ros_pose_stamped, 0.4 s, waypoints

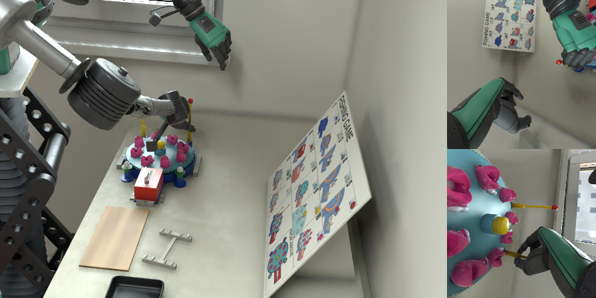R 408 154 852, 59 46 -66, -60 80 1, 1, tips 15 35 124, 16 57 125, 6 45 63, -10 43 56, -22 42 51. L 481 259 996, 27 38 -88, -60 79 15, 25, tips 15 -19 124, 15 -74 126, 6 -44 74, -10 -40 66, -22 -39 60. Base. Camera 341 -1136 1549, 11 85 -51, 99 -9 5
right_pose: {position: {x: 0.4076, y: 0.1542, z: 0.8521}, orientation: {x: -0.288, y: 0.865, z: 0.136, w: 0.388}}
right_gripper: {position: 0.0006}
right_thumb: {thumb_x: 0.0153, thumb_y: 0.0354, thumb_z: 0.1241}
right_index: {index_x: 0.0165, index_y: 0.0573, index_z: 0.1251}
right_middle: {middle_x: 0.0063, middle_y: 0.0448, middle_z: 0.0634}
right_ring: {ring_x: -0.0100, ring_y: 0.0432, ring_z: 0.0555}
right_little: {little_x: -0.0220, little_y: 0.0420, little_z: 0.0509}
left_pose: {position: {x: 0.4814, y: 0.2593, z: 0.9963}, orientation: {x: -0.294, y: 0.925, z: 0.143, w: 0.192}}
left_gripper: {position: 0.0247}
left_thumb: {thumb_x: 0.0148, thumb_y: -0.0193, thumb_z: 0.1239}
left_index: {index_x: 0.0153, index_y: -0.0743, index_z: 0.1256}
left_middle: {middle_x: 0.0062, middle_y: -0.0435, middle_z: 0.0743}
left_ring: {ring_x: -0.0099, ring_y: -0.0398, ring_z: 0.0661}
left_little: {little_x: -0.0216, little_y: -0.0388, little_z: 0.0596}
base: {forward: 0.0000, left: 0.0000, turn_left: 0.000}

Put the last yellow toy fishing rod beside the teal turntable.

right_pose: {position: {x: 0.4068, y: 0.1535, z: 0.8455}, orientation: {x: -0.288, y: 0.865, z: 0.136, w: 0.387}}
right_gripper: {position: 0.0000}
right_thumb: {thumb_x: 0.0160, thumb_y: 0.0462, thumb_z: 0.1204}
right_index: {index_x: 0.0180, index_y: 0.0469, index_z: 0.1213}
right_middle: {middle_x: 0.0063, middle_y: 0.0448, middle_z: 0.0632}
right_ring: {ring_x: -0.0101, ring_y: 0.0435, ring_z: 0.0553}
right_little: {little_x: -0.0216, little_y: 0.0420, little_z: 0.0511}
left_pose: {position: {x: 0.4814, y: 0.2590, z: 0.9964}, orientation: {x: -0.294, y: 0.925, z: 0.143, w: 0.192}}
left_thumb: {thumb_x: 0.0149, thumb_y: -0.0188, thumb_z: 0.1240}
left_index: {index_x: 0.0153, index_y: -0.0737, index_z: 0.1255}
left_middle: {middle_x: 0.0062, middle_y: -0.0436, middle_z: 0.0745}
left_ring: {ring_x: -0.0100, ring_y: -0.0401, ring_z: 0.0656}
left_little: {little_x: -0.0214, little_y: -0.0388, little_z: 0.0596}
